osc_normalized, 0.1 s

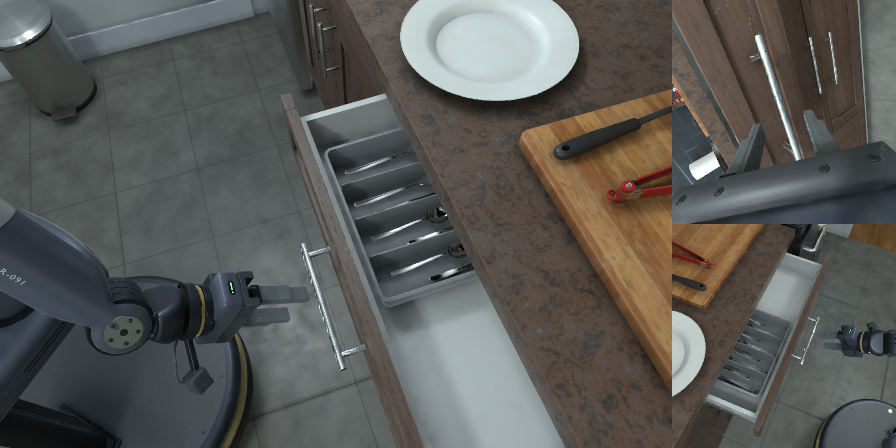R 208 -454 64, 58 -59 -57, -40 40 -82, 50. Camera 37 -659 718, 42 27 -87, 46 -89 -6

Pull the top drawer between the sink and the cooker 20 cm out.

[-0.031, 0.031, 0.030, 0.000, 0.000, 0.000, 0.10]
